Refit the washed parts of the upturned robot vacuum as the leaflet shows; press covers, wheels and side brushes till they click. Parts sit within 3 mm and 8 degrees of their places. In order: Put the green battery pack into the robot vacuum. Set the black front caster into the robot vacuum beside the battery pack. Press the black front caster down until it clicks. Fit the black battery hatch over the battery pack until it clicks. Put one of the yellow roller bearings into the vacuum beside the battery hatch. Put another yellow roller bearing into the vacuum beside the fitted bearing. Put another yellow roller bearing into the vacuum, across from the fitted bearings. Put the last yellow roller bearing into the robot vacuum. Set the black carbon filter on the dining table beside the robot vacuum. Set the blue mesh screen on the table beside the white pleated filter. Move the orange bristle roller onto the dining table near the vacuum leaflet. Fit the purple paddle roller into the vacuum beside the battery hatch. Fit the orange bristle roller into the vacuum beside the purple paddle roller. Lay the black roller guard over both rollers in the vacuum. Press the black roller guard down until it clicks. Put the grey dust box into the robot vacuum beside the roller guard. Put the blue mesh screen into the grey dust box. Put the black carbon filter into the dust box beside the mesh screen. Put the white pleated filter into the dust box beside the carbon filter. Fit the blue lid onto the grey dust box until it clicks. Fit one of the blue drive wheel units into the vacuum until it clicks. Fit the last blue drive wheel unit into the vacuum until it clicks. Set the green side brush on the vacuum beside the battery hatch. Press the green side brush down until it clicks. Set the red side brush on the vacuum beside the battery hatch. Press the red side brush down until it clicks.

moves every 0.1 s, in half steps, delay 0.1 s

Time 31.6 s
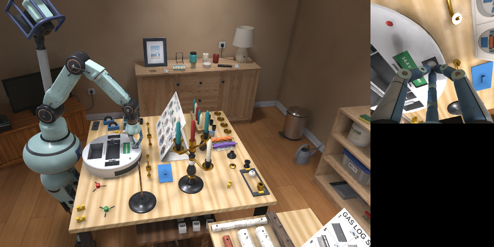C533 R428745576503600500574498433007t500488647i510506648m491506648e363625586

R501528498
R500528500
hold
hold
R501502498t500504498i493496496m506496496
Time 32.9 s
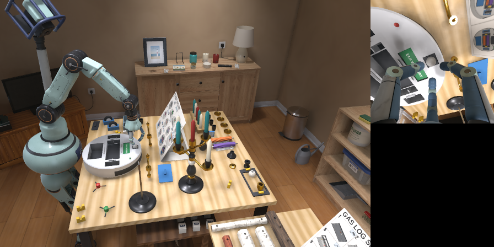C533 R429739576502600499574498433038t500473647i523514646m477514647e360623586

hold
R484498513500498500500t500504498i497498499m504497498
R468496531500494500500t500511496i489493495m513492494
R446498552500490500500t500505499i496497499m505496498
R432500567500486500500t500510496i488493494m512493494
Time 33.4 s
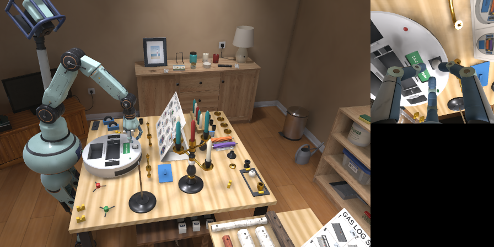C533 R422738583502600499577498436021t500481644i517509644m485509643e355619589

R428504573500482500500t500495502i504503503m494503503
R425506576502480501500
R424506575500480503500t500493503
R425504573500480503500
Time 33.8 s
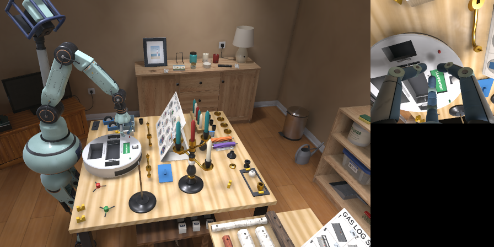C533 R406740599502600499585498447029t500477646i519511646m481511646e345614595

R426506574502478501500
R426506574502476501500
R424506575500476503500
R425506573500476503500
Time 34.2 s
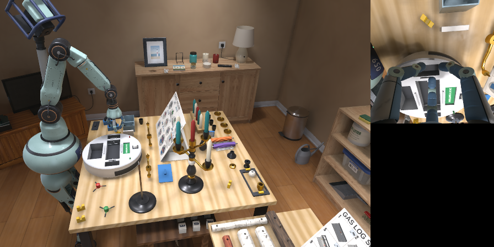C533 R389741615502600499593498463031t500476646i520512646m480511646e336611599

R426506574503474502500
R425506576503474502500
R426506574500476503500
R426506574500476503500
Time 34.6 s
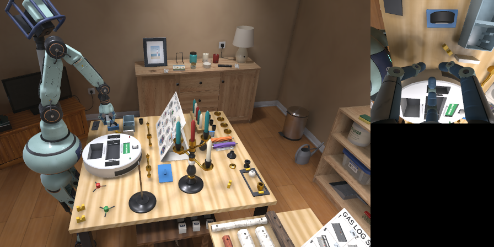C533 R373742631502600499598498481031t500476646i520512646m480511646e330610603

R425506576502476501500
R426508574503478502500
R426510574502480504500
R426514574500480503500
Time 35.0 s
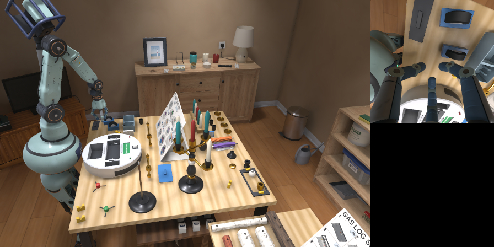C533 R358743646501600499600499496031t500476646i520512646m480511646e327609607

R432526571502480501500
R439540564503482502500
R459552546502488504500
R476558527500492503500
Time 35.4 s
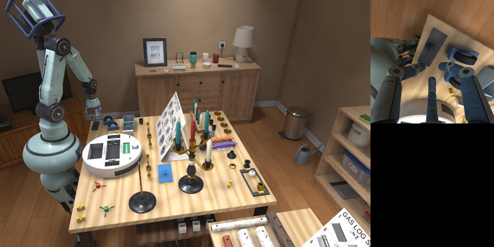C533 R343752661500600499599500511032t500476646i520512647m480511646e328614622

R491544511502494501500
R498526503
R500514500
hold
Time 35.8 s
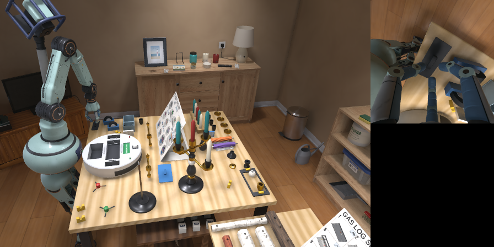C533 R342759662500600499599500514032t500476646i520512647m480511646e330617629

hold
hold
hold
R499516502500502500500
R499532504
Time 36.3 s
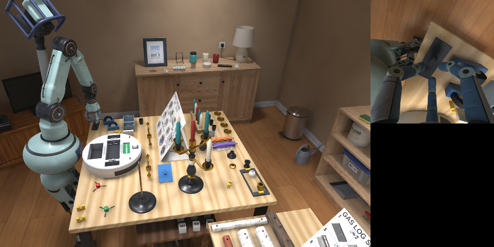C533 R342760662500600500599500513032t500476646i520512647m480511646e331618630

R500534503
R502524501
R500512500
hold
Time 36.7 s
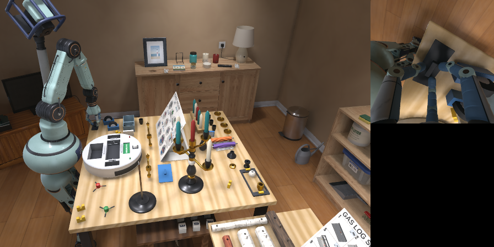C533 R342766663500600500599500513032t500476646i520512647m480511646e334621635

hold
hold
Rt500504502i497498501m504498501
hold
Rt500504502i497498501
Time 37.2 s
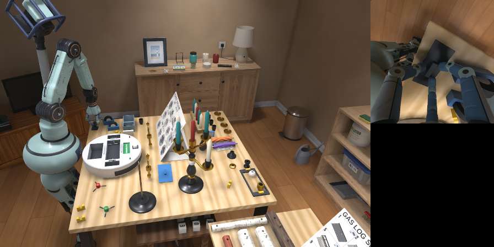C533 R342765663500600500599500513027t500478648i519511647m482510647e333621635

Rt500505501i497498501m504498500
Rt500505501i496497500m504498500
Rt500505500i495497499
Rt500508498i494496498m503497500
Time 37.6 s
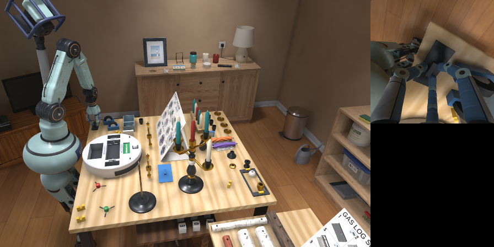C533 R342765663500600500599500513023t500480650i516510648m484510648e333621635

Rt500512496m504496499
Rt500514495m504495499
Rt500514493m506493497
Rt500515492m506492496
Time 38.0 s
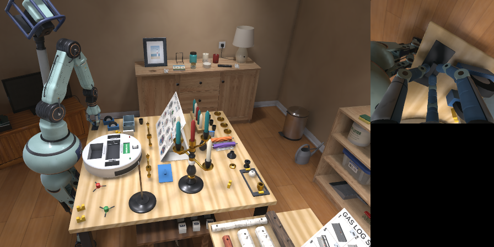C533 R342765663500600500599500513016t500486648i514510648m486510648e333621635

hold
R500500500t500505498m505493497
R500482500t500507497m504493497
R501458498t500510496
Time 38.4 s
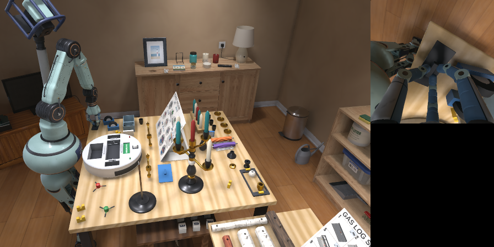C533 R342764663500600500599500513016t500486648i514511648m486509648e333620633

R502428497501500498500t500512495
R507410491t500513494
R525418469500498497500t500514493
R546436445
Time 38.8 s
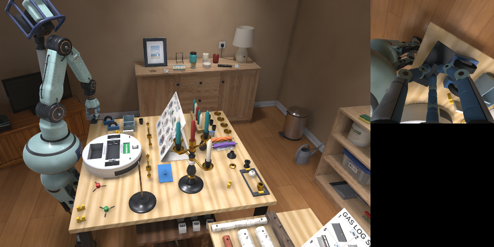C533 R345747660502600501599498513016t500488648i514512648m486510648e325611616

R560460427
R567480421498500499500
R568494416498498496500
R570498415
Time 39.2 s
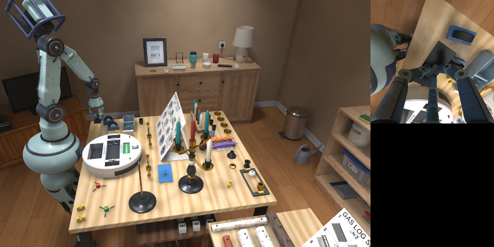C533 R358741643503600501599497514016t500488648i514512648m486510648e324608604

R570498415498498496500
R570500415499498494500
R570500415
R570500415497498495500
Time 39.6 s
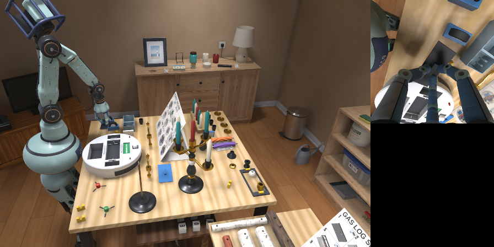C533 R374741625505600502599495515016t500488648i514512648m486510648e326608599

R571500416497498495500
R571500416
R571500413498500496500
R570502415499498494500
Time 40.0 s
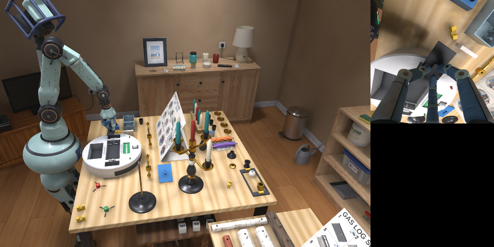C533 R389740606507600501598493516016t500488648i514512648m486510648e332609596

R571500413
R571500413497500495500
R570502415497500495500
R567504418
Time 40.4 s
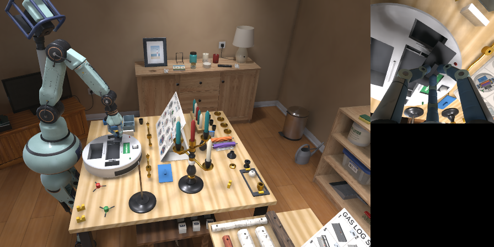C533 R404740588510599501598490517016t500488648i514512648m486510648e341612591

R558506429
R549510441500498497500
R534512460
R517510478
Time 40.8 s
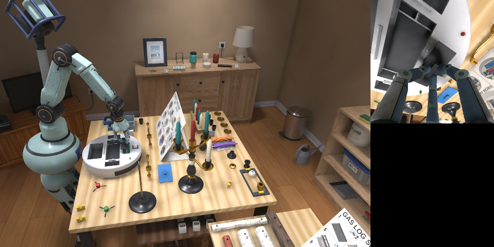C533 R414742575511599502598489518016t500488647i514512648m486510648e349616586

R506506492
R502502497
hold
hold
hold
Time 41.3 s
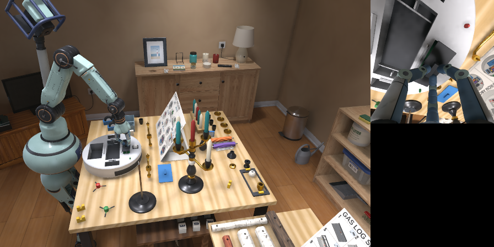C533 R415742574512599501598488518016t500488647i514512648m486510648e350617586

R500508500496496505500
R500514500495492509500
R502514501498494509500
R502510501499496504500
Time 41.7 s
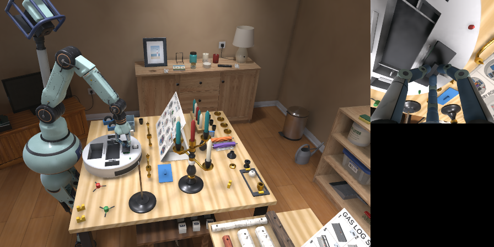C533 R415745574507600500597493522016t500488647i514512648m486510648e353619586

R500510500500496503500
R500512500
R500510500500500500500
R500506500
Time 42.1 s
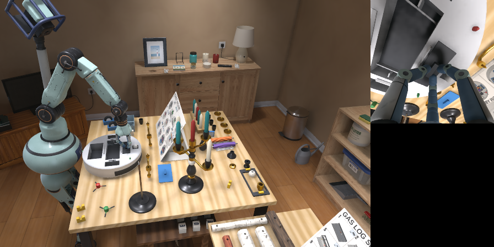C533 R415747574506600500597495524016t500488647i514512648m486510648e355620585

hold
hold
R501510498
R501518498
R501522498t500508496i499496499
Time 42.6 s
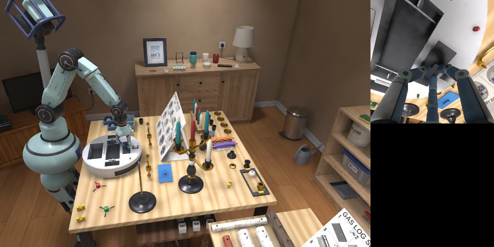C533 R415747574506600500597494524016t500488647i514512648m486511648e356620585

R501526498m503495498
R503526500
hold
R503516500
R501506498
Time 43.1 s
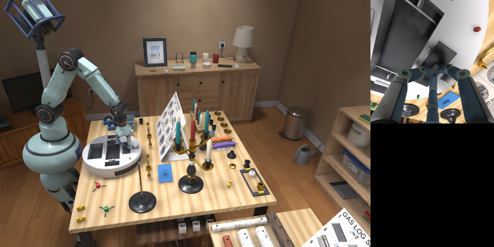C533 R415748574506600500597494524016t500489646i514513647m486511647e356620585

R501498498
R501492498
R501492498
Ri498496499
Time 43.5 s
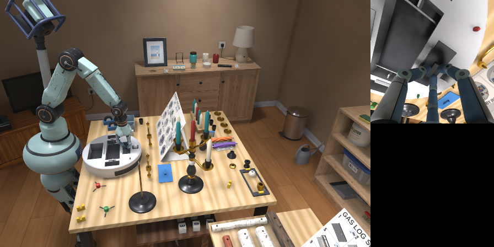C533 R415747574506600500597495524017t500488647i515513648m486511648e355620585

hold
Rt500508497
Rt500506498i498497499m502497499
R500496500t500502499i499499500m500499500
Rt500499499i501501500m499501500
R502498501t500497499i503502500m497502500
R503500500t500495500i505503500m495503500
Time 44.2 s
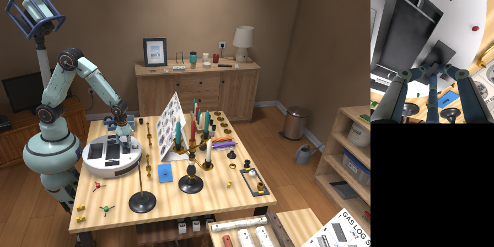C533 R415746574506600500597494524019t500486648i514513648m486511648e355619585

R503500500t500488499i507502499m493503499
R502500501t500491499i505499499m495501499
R502500501t500495499m497499499
hold
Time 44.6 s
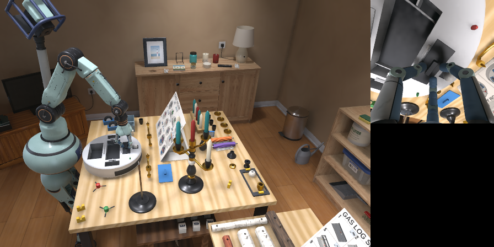C533 R416746574506600500597494524033t500475647i521514647m480513647e355620586

Ri500499499
hold
R499498502t500499500i501500500m499500500
R494486513i501500500
R488476529500498500500
R475476554499490502500
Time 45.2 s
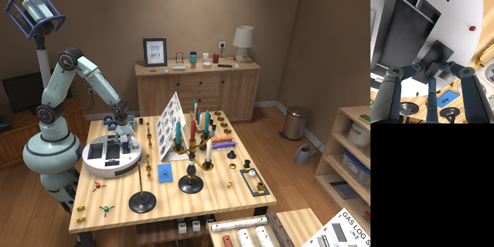C533 R416745576506600500597494523034t500475646i521513647m479512647e354619586

R465484580500480503500
R461494592500470503500
R460502593500466503500
R462504590500464503500
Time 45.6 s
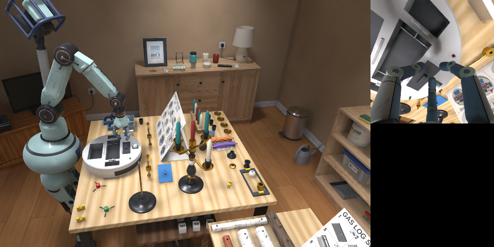C533 R408742594505600500592496540034t500475646i522513647m478512647e346615594

R466506582500464503500
R467506581500464503500
R467506581499462504500
R464508581499462504500
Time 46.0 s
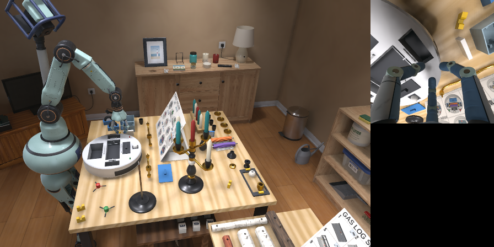C533 R400743612503600499578498563034t500475646i522513647m478512647e344614600

R464512581502464504500
R465524584500466503500
R468534579500468503500
R475546561500472503500
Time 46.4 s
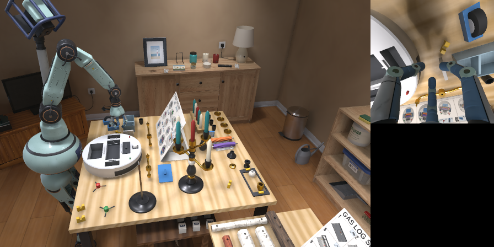C533 R392747630501600498558501582034t500475646i522513647m478512647e345616609

R484550536502480501500
R492540517502490501500
R498524506
R500514500
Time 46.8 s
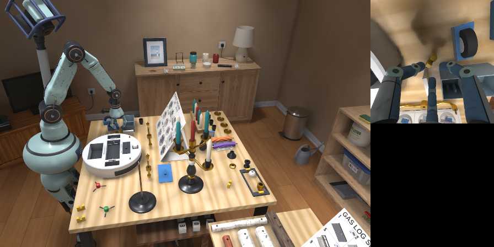C533 R389756637500600498547501588034t500475646i522513647m478512647e350620614

hold
hold
hold
hold
R502518501
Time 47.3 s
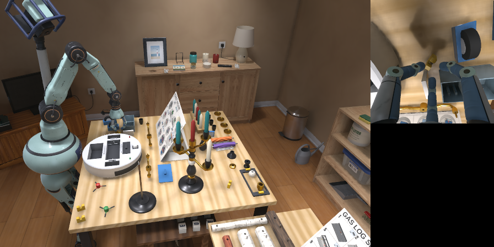C533 R389757637500600499548501588034t500475646i522513647m478512647e351620614

R500534503500498500500
R500534503
R502524501
R500512500
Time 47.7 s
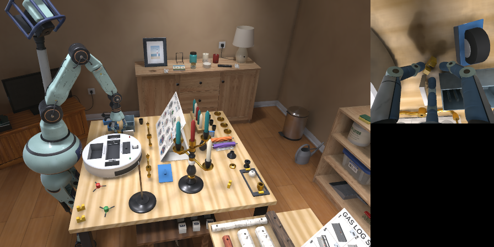C533 R389763638500600499547501588034t500475646i522513647m478512647e356624617

hold
hold
R500500500
Rt500504502i497498501m503498501
hold
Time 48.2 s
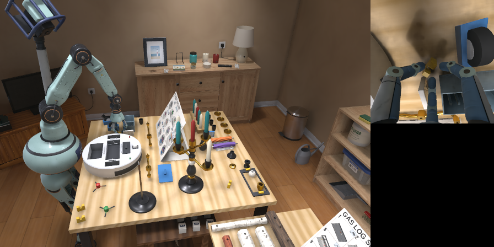C533 R389764638500600499547501588034t500475646i522513647m478512647e356624617

Rm504498500
Rt500505500i496497499m505497499
Rt500506499i496497499
Rt500507499
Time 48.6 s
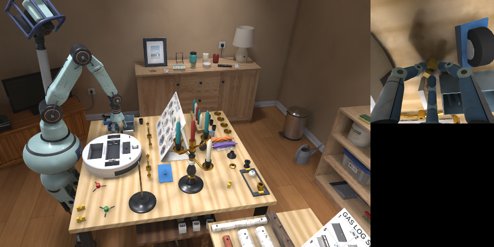C533 R389764638500600499547501588024t500480648i518510647m483510647e356624617

Rt500507499
Rt500507498i498499499m502499499
Rt500508497i497498499m503498499
Rt500510496i496497499m504496498
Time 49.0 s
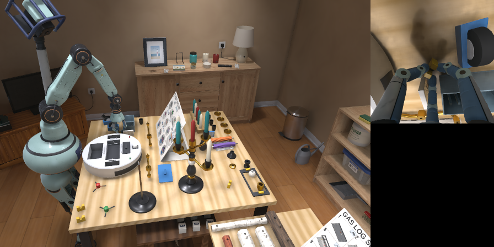C533 R389764638500600499547501588019t500485648i516510647m484510647e356624617

Rt500510495m504494498
Rt500511495i496495499m503492498
Rt500511495i496494498
R500498500
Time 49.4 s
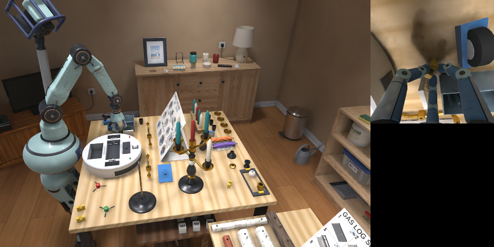C533 R389764638500600499547501588018t500487647i515511647m484511647e356624617

R500482500
R500460500500498500500
R500432497500492500500
R501412488500488500500
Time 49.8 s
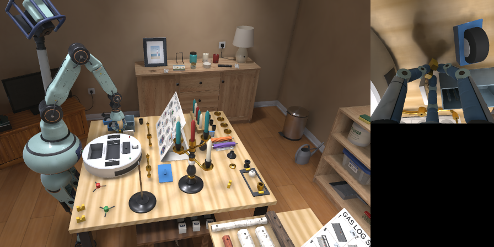C533 R389758638500600499546501589017t500487647i515510647m484510647e350620614

R508418461500484500500
R514438430500482500500
R518464410500480500500
R518482400498478499500
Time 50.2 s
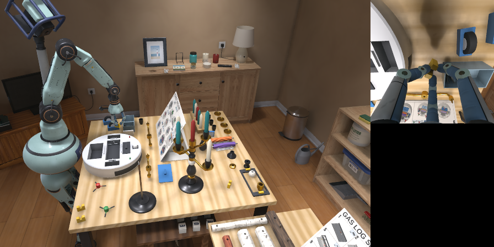C533 R391742627501600500534500594017t500487647i515510647m484510647e340613603

R518492397497478500500
R519496395497478500500
R518500397498478499500
R519500395498478499500
